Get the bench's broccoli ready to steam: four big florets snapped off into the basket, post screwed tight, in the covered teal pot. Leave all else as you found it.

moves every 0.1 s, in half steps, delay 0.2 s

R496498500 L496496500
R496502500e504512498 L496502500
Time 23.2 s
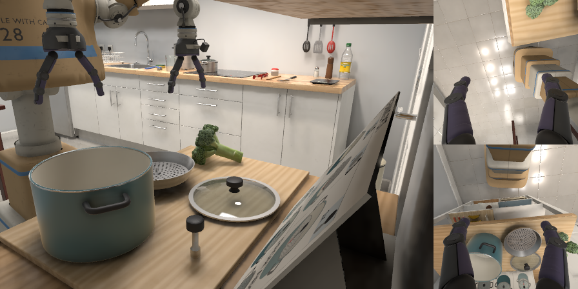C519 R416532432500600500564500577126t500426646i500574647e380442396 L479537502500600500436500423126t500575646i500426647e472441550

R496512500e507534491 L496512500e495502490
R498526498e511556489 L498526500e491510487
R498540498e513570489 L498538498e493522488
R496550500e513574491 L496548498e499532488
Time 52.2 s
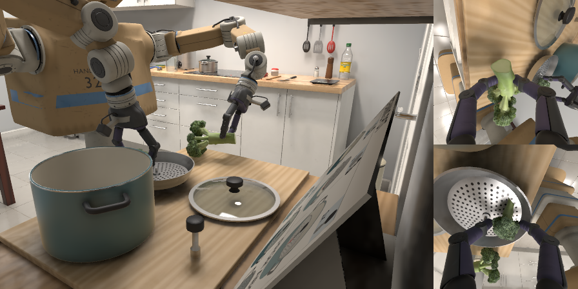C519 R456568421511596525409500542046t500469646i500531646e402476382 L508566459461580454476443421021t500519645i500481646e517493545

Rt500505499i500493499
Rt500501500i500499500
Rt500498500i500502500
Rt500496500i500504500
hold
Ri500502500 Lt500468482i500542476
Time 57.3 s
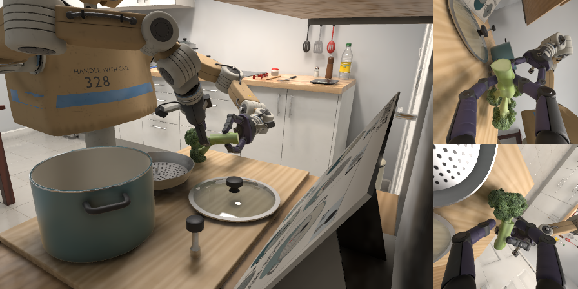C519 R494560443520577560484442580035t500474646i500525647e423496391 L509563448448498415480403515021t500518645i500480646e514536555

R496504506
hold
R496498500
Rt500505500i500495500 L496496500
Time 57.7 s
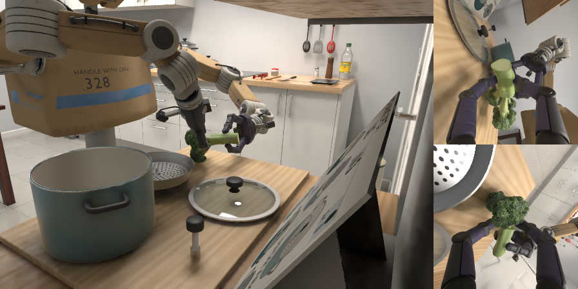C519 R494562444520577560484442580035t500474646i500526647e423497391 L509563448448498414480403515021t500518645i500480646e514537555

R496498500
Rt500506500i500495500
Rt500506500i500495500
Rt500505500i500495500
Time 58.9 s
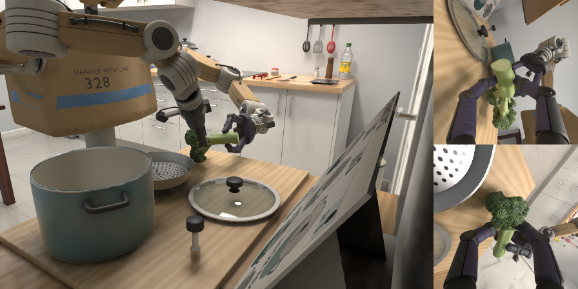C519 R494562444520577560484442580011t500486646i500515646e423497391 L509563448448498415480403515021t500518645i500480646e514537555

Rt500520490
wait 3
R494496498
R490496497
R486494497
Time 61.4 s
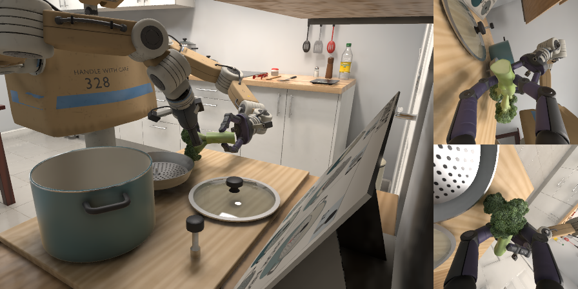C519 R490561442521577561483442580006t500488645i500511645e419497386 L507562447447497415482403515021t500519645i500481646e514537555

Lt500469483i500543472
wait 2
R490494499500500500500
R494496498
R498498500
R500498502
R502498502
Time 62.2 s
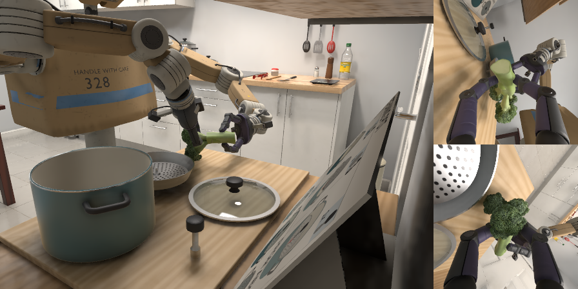C519 R490561443521577560484442580006t500488645i500511645e420497387 L508562447447497415481403515021t500519645i500481646e514537555

R504500502
R504498500
R502498500t500515493i500480490
Rt500505498i500493497
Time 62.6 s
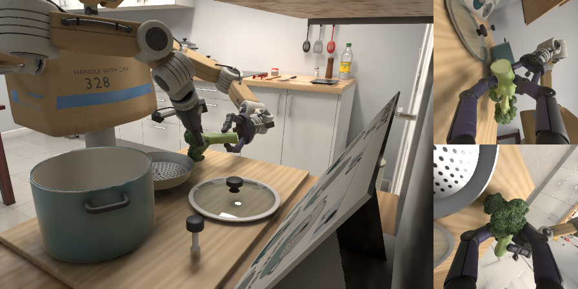C519 R492562443521577561483442580006t500488645i500511645e421497388 L509563448448497415481403515021t500518645i500481646e514537555

Rt500499500i500501500
Rt500497500i500503500
Rt500495500i500504500
Rt500494500i500507500
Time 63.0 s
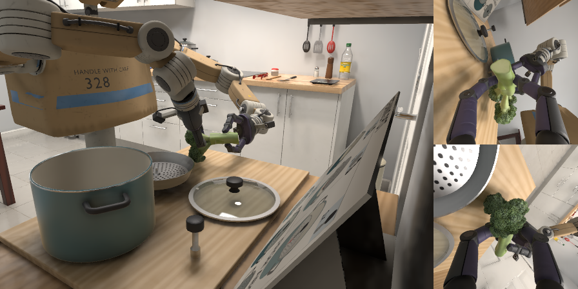C519 R492562443521577561484442580011t500486646i500513646e421497388 L509563448448498414481403515021t500518645i500481646e514537555

Rt500494500i500507501
Rt500497500i500507501
Ri500502501
hold
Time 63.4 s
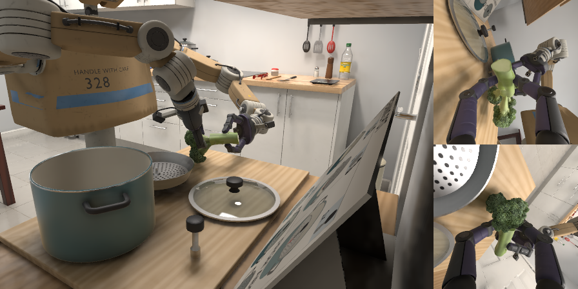C519 R492562443521577561484442580025t500479646i500521646e421497388 L509563448448498414480403514021t500518645i500481646e514537555

hold
R500498502i500499500
R502498502500498500500
R502496504500496502500
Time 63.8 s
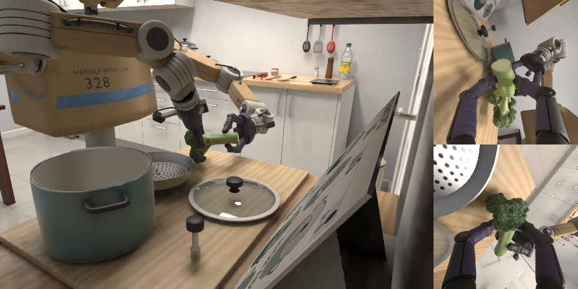C519 R493562443521577561484442580026t500479646i500521647e422497389 L509563448448498415480403514021t500518645i500481646e514537555

R502496504
R502496504500498500500
R502496502500498500500
R500496500500498500500
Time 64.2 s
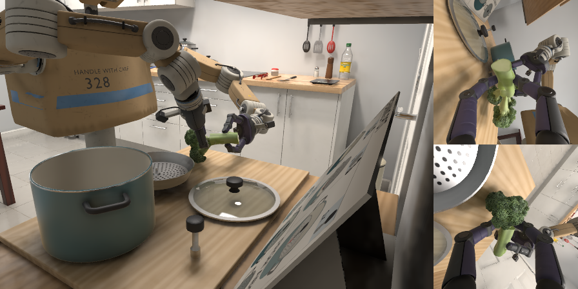C519 R494562444519577561482441579025t500479646i500521647e424497391 L509563448448498415480403515021t500518645i500481646e514537555

R498498500
hold
Rt500504500i500495500
hold
Rt500504500i500495500
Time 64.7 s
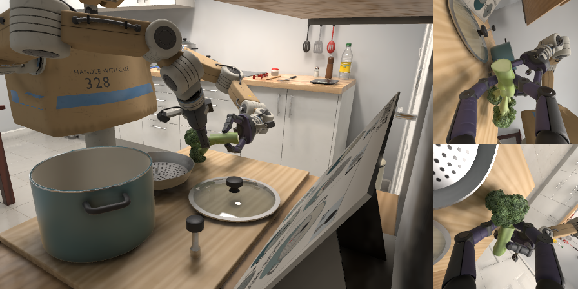C519 R494562444518577561482441579025t500479646i500521647e424496392 L509563448448498415480403515021t500518645i500481646e514537555

Rt500504501i500494500
Rt500504501i500494500
Rt500505500i500499500
Rt500503498i500494497
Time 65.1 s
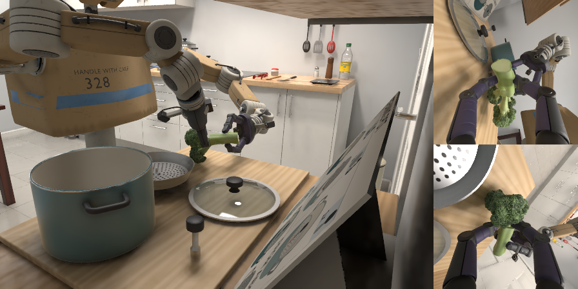C519 R494562444518577561482441579014t500484647i500515647e424496392 L509563448448498414480403514021t500518645i500481646e514537555

Rt500507496i500487494
Rt500511495i500480491
hold
Rt500511495
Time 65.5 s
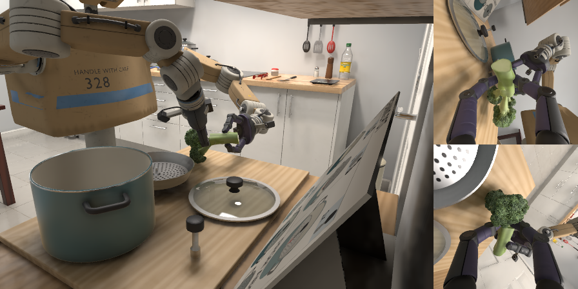C519 R494562444518577561482441579012t500486646i500514646e424496392 L509563448448498415480403515021t500518645i500481646e514537555

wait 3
R494496500
R492496499
R488496497
R486496497
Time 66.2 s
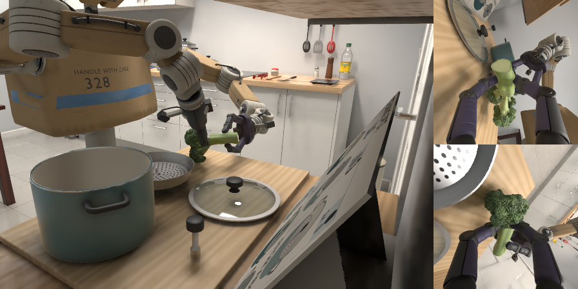C519 R494561444518577561482441579011t500486645i500514646e424496391 L509563448448498415480403515021t500518645i500481646e514537555

R484496497
R482496495
R482496495
R482496495
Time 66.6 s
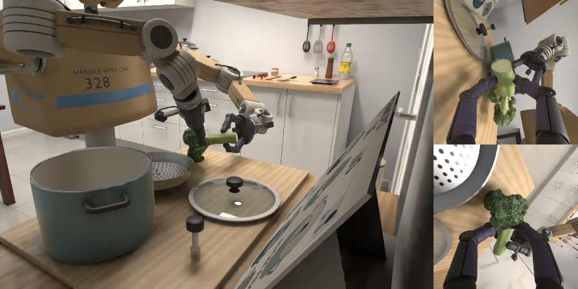C519 R492561443519577561482442579011t500485646i500514646e422496389 L508563447447497415481403515021t500519645i500481646e514537555

R482496495
R486494497t500512495i500486494
R488496497
hold
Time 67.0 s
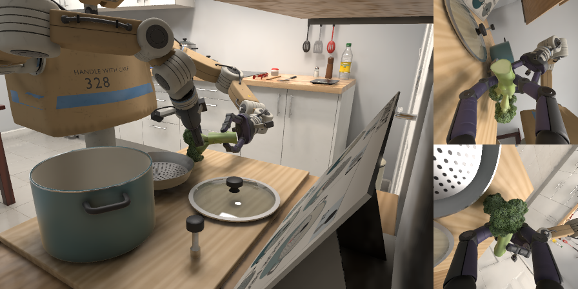C519 R490561443519577561482442579009t500486645i500511646e421496388 L508562447448497415481403515021t500519645i500481646e514537555

L506500504502498498500
hold
hold
R494496498t500514494i500483492
R498498500t500522489i500472484
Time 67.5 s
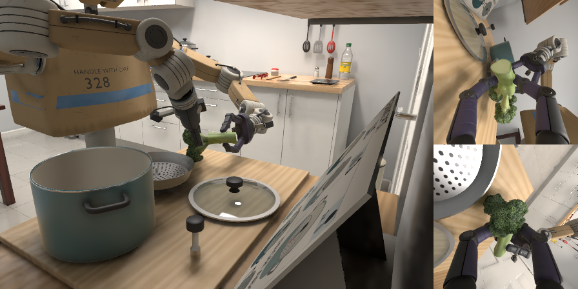C519 R490561442518577561482442579008t500486645i500511646e421496388 L508562447448497415481403515021t500519645i500481646e514537555

R502498500t500524487i500469481
R502498502t500524487i500468481
R502498502t500524487
R502498500t500518491i500475487
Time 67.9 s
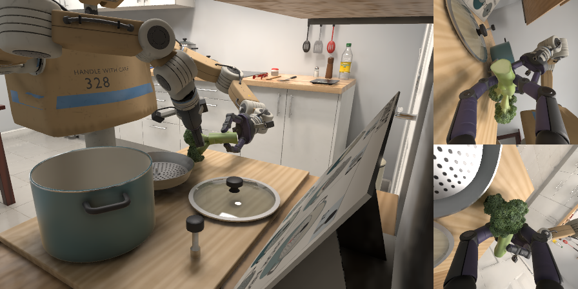C519 R491562443518577561482441579006t500487645i500511645e422497389 L509563447448498415481403514021t500519645i500481646e514537555

Rt500506498i500491497 L498498502
R498496500t500499500i500501500
R498496500t500497500i500503500
Rt500496500i500504500
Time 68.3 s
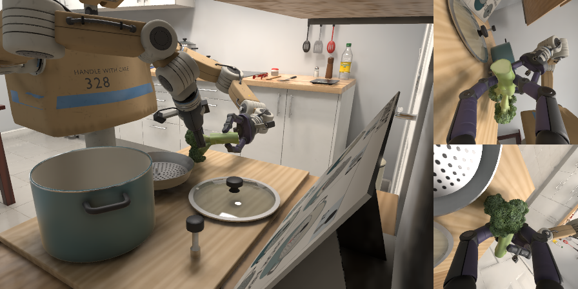C519 R492562443518577561482441579009t500486646i500512646e423497390 L509563448448498414480403514021t500518645i500481646e514537555

hold
Ri500501499
Rt500501499
hold
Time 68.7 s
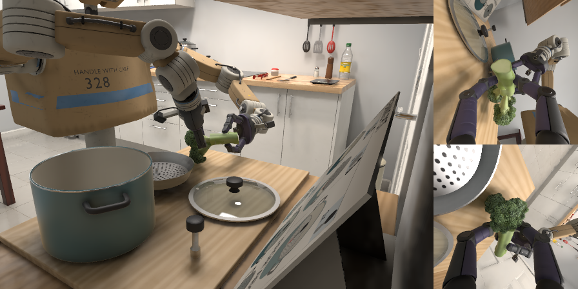C519 R492562443518577561482441579017t500482646i500516646e423497390 L509563448448498414480403514021t500518645i500481646e514537555

R496498500500502496500
R498496502502504494500
R498496502501506492500
R500496502503508490500
R500496502503508490500i500499500
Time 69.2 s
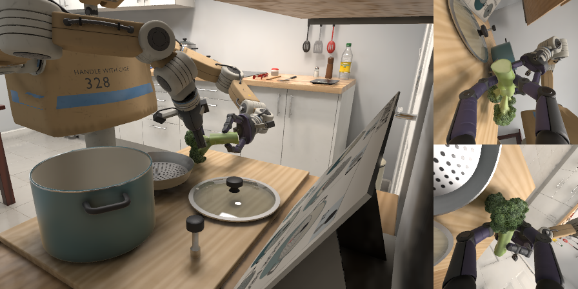C519 R492562443522576561482442579016t500483645i500516645e421498387 L509563448448498414480403514021t500518645i500481646e514536555

R498496502501506492500
hold
hold
Rt500501500i500498499
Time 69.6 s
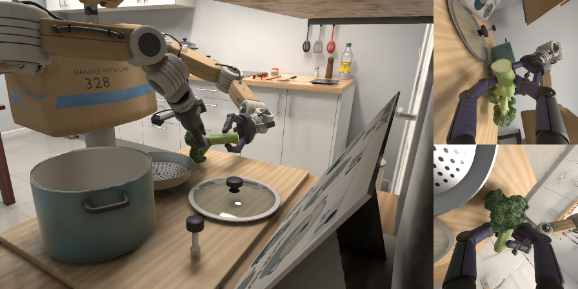C519 R493561443530574561482442579017t500483645i500516646e418500385 L509563448448498414480403514021t500518645i500481646e514536555

Rt500504499i500492497
Rt500511496i500482493
Rt500516493i500477489
Ri500478490
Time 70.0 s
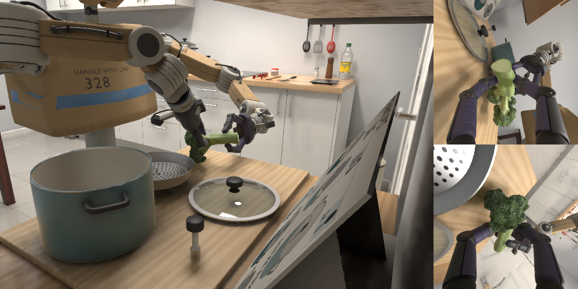C519 R493561443530574561482442579014t500484645i500514645e418500385 L509563448448498414480403514021t500518645i500481646e514536555

Rt500516493
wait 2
R496496500500502496500
R494496500502504494500
R490498499501506492500
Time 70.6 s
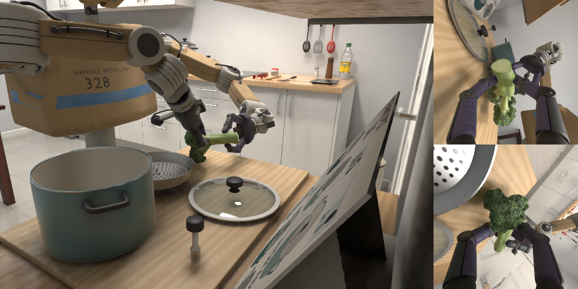C519 R493561443531573561482442579012t500484645i500513645e417500384 L509563448448498414480403514021t500518645i500481646e514537555

R488498497503506490500t500513495i500482492
R488498497503508490500t500514494i500480491
R486496497503508488500t500517493i500476489
R484496497503508488500t500519491i500473486
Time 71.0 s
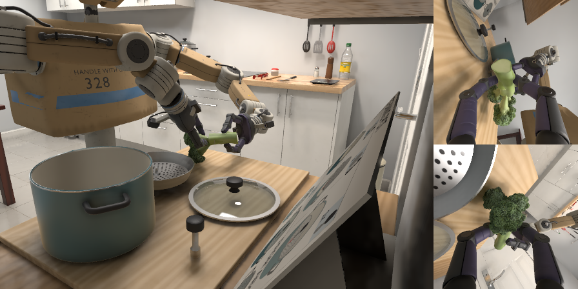C519 R492561443540569560482442579012t500484645i500513645e413503380 L508563447448498415480403514021t500519645i500481646e514537555

R484498497503508488500t500522489i500470483
R486498497501506492500t500523488i500468482
R488498497502504496500 L508498505
hold
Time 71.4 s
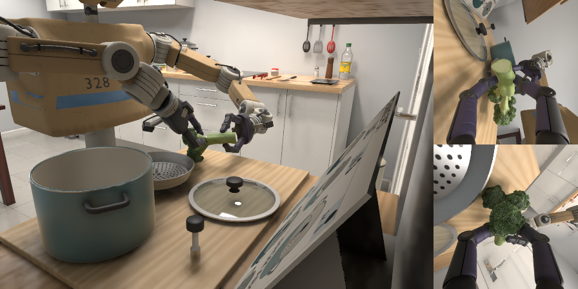C519 R491561443548565559481442579012t500485645i500513645e407506376 L507563447447498415480403515021t500519645i500481646e514537555

hold
Rt500521489i500470483
R488496497t500519491i500473486
Rt500517492i500475487
R488498497t500516492i500477488
R488498497t500516493i500478489
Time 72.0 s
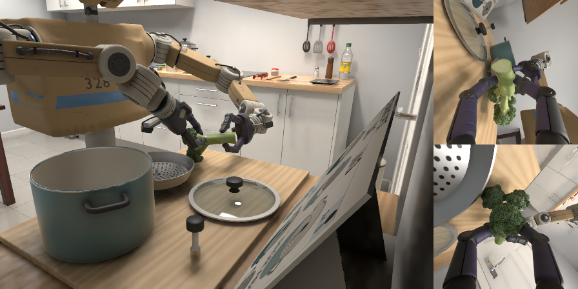C519 R491561443549564559481441579012t500485645i500513646e407507376 L507563447447498415480403515021t500519645i500481646e514537555

Rt500515493
Ri500479490
hold
Ri500480490
hold
Rt500514494
hold
Ri500481491
Rt500513495i500482492
R488498497t500512495i500483493
Ri500484493
hold
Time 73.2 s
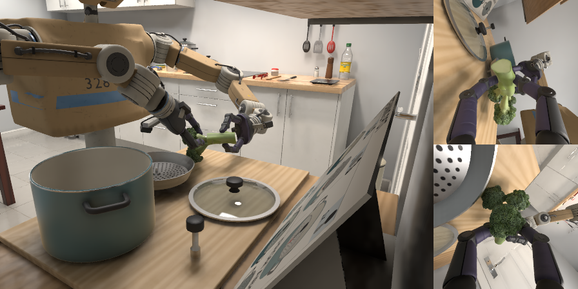C519 R490561442549564559481441579013t500484645i500514646e406507376 L508563447447498415480403515021t500519645i500481646e514537555

Rt500511495i500484493
hold
Ri500485493
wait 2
R490496499t500517491i500475487 Lt500470484i500541475
R490496501500498498500t500524487i500466480 L510498505500500500500t500471485i500540476
Rt500524487i500466479 L510500505498502502500i500540477
R490494503502496498500t500526486i500465478 L510500505498504504500t500472486i500539478
R490492505502494498500 L510500505498506504500i500538478
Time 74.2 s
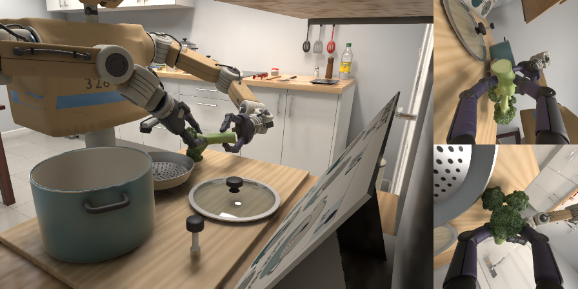C519 R490561442549563560480441579011t500485645i500513646e406507376 L508563447446496416482403516021t500519645i500481646e514537554

R490492505502494496500 L510500503498506504500t500472486
R490492507502492496500 L508500503496506504500
R491492509504492496500 L508500503496506504500i500537480
R493490511504492496500 L508500503498506506500
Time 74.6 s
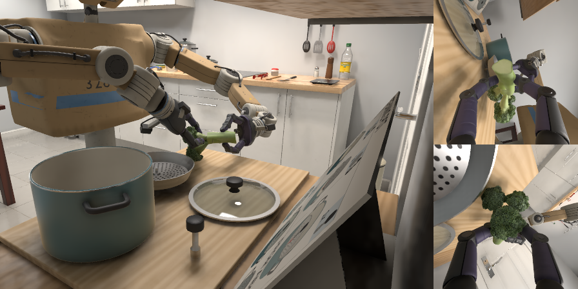C519 R490560443549562562477441577011t500485645i500512646e406508375 L508562447441492420486403519021t500520646i500482646e512539550

R491490511504490494500 L508502501498506506500
R491490511504490494500 L506502502498506504500i500534481
R491488511504490494500 L506500502498504504500
R491488511 L506500502498502504500i500532483
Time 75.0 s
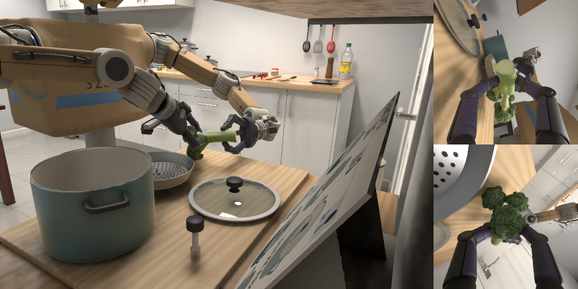C519 R490560444548560564473440576011t500484645i500512645e406509375 L508562448437488423491403522021t500522646i500484645e510541545

R491490511i500467480 L506502502500502502500
hold
L506500502i500530484
hold
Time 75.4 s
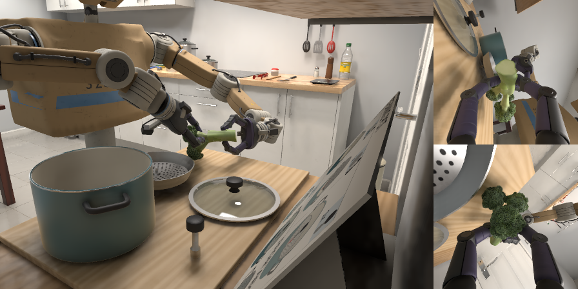C519 R490560444548559565472440575011t500484645i500511645e406509376 L508562448435487425493403523021t500522647i500485645e510542542

hold
Rt500529484i500465477 L506500502502496500500t500466482i500533482
R490492507500494498500t500531483i500463475 L506500502502494498500t500464480i500535480
R490492503500494500500 L506500504504490496500i500536479
R490494501498496502500t500531482i500462474e506486502 L504500504506488494500
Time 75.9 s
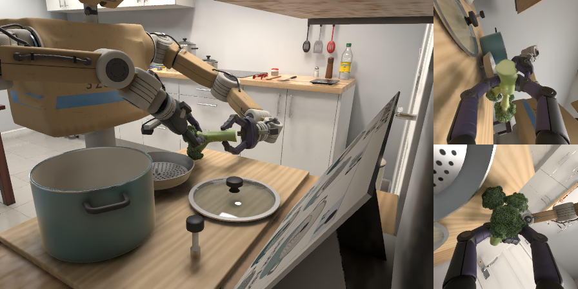C519 R490560444547560565473440575010t500484645i500511645e406508376 L508562447436487424492403523021t500522647i500485645e510542543

R490496499498498504500 L506500504506486494500
R490496497496498504500 L506500504506486494500
R490500495496498504500 L506500504505486492500
R489498493496500506500 L508498505505486492500
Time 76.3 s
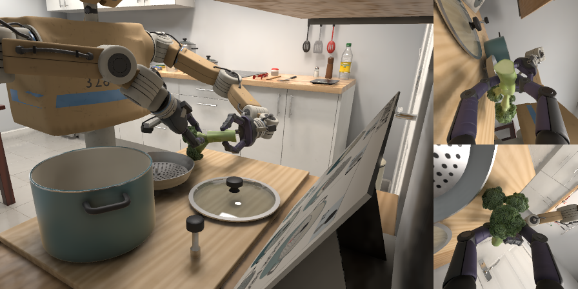C519 R490560443545563563476441577010t500484645i500511645e407506376 L508562447442493419486403519021t500521646i500484645e512539550

R485498493 L508500505506490494500t500465480i500539477
R481498493498500504500 L508498505504492496500
R477496492
R475496492 Lt500468483i500542472
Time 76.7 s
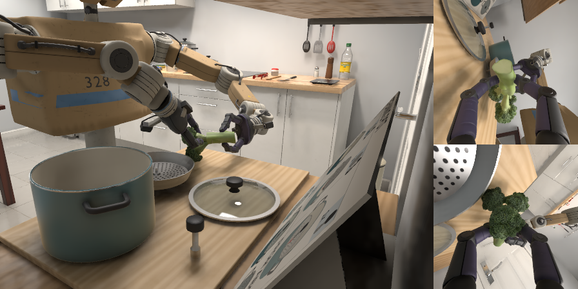C519 R489560442543566562478441578010t500485645i500511645e407505377 L507562447447497415481403515021t500520645i500482647e514537554

R477496494t500530483i500461472
R480498495
R482498495
hold
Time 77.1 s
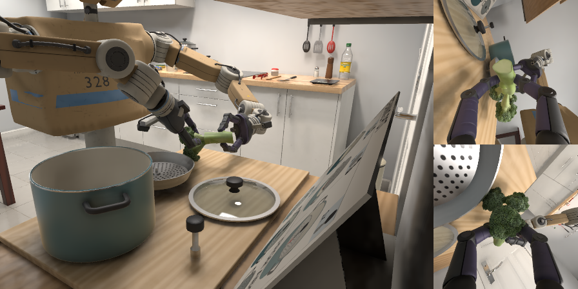C519 R488560441543566562478441578010t500484645i500511645e406504376 L506562447447497415481403515021t500520646i500483647e514536554

hold
Rt500528485i500463475
R482496495t500525488i500467479
R481496493500500500500t500523489i500469481
R483494491t500522490i500472483 L521500511
R483494491t500521491i500473485
R483494491t500520491i500474485
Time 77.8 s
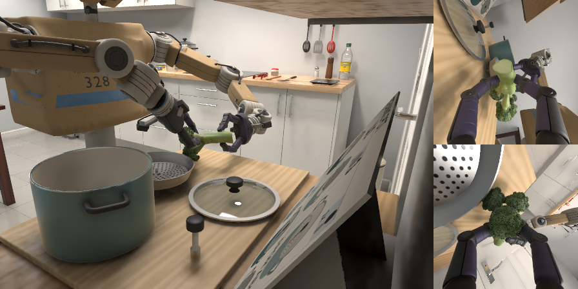C519 R488560441544565562478441578011t500484645i500511646e405504375 L506562447447497416481403515021t500520646i500483647e514536554

R483494491500500500500i500475486
R483494491t500519491
Ri500475487
Rt500518492i500476487
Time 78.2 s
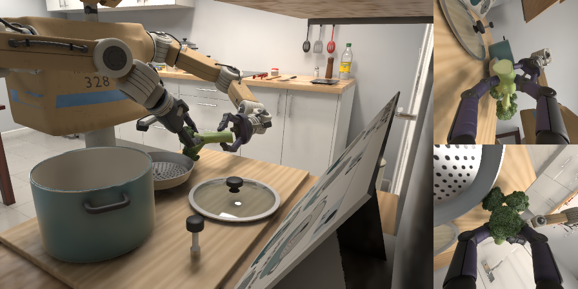C519 R488559440544565562477441578011t500484646i500512646e405504375 L506562447447497416481403515021t500520646i500483647e514536554

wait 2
R486496495
R488498497
R492498499
R496500502 L519502511502496498500
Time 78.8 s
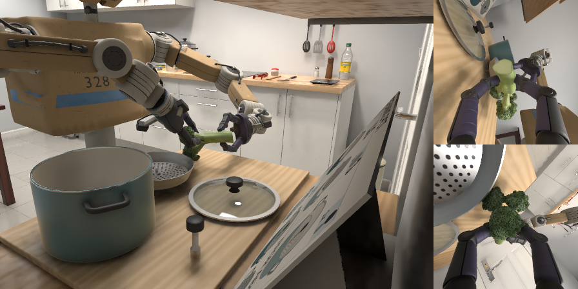C519 R488559440544565562477441578012t500484646i500512646e405504375 L506562447447497415481403515021t500520646i500483647e514536554

R500502504
R505504508
R507504508
R507502508500502500500
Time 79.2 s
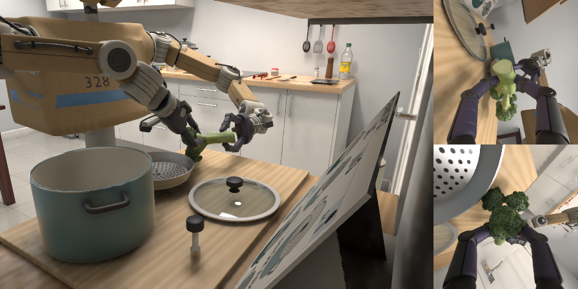C519 R490561441544565562478441578011t500484645i500512646e408505377 L508563447448498415480403515021t500520646i500483647e514536555

R504500506
R504500504500500500500t500513495i500482492
R502498502498496504500t500504499i500494498
R502496502497494508500t500499500i500501500
